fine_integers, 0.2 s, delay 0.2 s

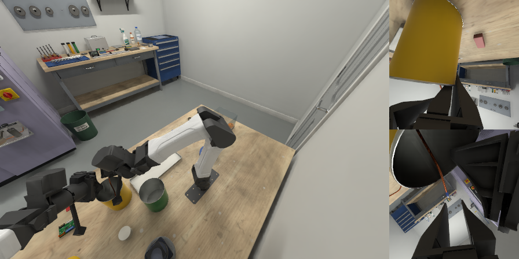R 344 -20 174, 91 21 -36, -2 89 46, 30. L 333 41 106, 51 -57 -65, 75 66 1, 4. Camera -104 -61 650, 49 -53 -69, -73 -68 0
34350,-1959,17448,2841,19483,4922,2977,33347,4108,10640,9644,20998,-4302,353

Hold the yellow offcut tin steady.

33440,-2494,18033,2755,19654,4728,3371,33348,4111,10638,9646,20996,-4301,0
